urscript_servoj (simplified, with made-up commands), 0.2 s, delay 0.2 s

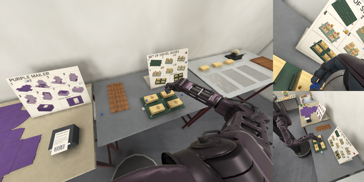R joints 17 70 -30 98 44 -52 43, 478 -408 102, 0 -1 -100, 97 -25 1, 8, tips 13 29 104, 20 49 105, 5 50 105, -8 35 49, -18 35 44. Torso joints 707. Base. Camera 124 -29 645, 62 -22 -76, -33 -94 0
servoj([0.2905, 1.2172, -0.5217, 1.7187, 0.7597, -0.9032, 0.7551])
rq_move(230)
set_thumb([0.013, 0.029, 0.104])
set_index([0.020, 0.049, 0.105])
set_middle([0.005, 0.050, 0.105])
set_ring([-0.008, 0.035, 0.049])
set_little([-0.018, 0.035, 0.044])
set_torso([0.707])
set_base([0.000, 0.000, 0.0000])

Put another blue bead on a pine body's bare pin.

servoj([0.2941, 1.1630, -0.5403, 1.6594, 0.7325, -0.8800, 0.7326])
rq_move(255)
set_thumb([0.013, 0.035, 0.102])
set_index([0.020, 0.047, 0.104])
set_middle([0.005, 0.047, 0.105])
set_ring([-0.008, 0.036, 0.048])
set_base([0.000, 0.000, 0.0005])
